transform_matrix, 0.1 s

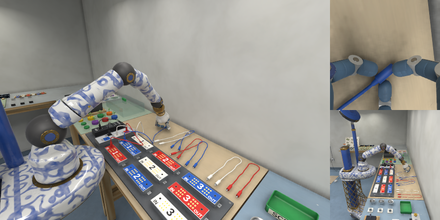R 716 134 6, 45 16 -88, 68 -70 22, 21, tips 0 -19 133, 16 9 133, -16 9 133. Base. Camera 42 -607 538, 62 69 -37, 75 -66 1
matrix: 0.582 0.679 0.447 0.716 0.697 -0.700 0.156 0.134 0.419 0.221 -0.881 0.006; gripper: 0.021; thumb: 0.000 -0.019 0.133; index: 0.016 0.009 0.133; middle: -0.016 0.009 0.133
base: 0.000 0.000 0.000

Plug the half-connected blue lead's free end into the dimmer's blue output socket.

matrix: 0.582 0.679 0.447 0.715 0.697 -0.700 0.156 0.134 0.419 0.220 -0.881 -0.001; gripper: 0.022; index: 0.017 0.009 0.133; middle: -0.017 0.009 0.133
